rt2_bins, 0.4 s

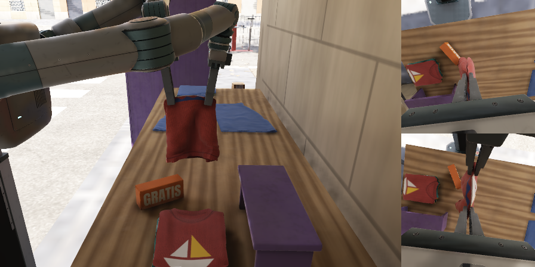R 611 162 314, -16 -1 -99, -3 100 0, 7. L 492 157 315, 14 0 -99, -2 100 0, 7. Base. Camera 616 -785 593, -3 92 -38, 100 3 1

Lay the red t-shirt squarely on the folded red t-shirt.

0 128 127 128 128 128 128 240 128 127 128 128 128 128 240 110 53 128
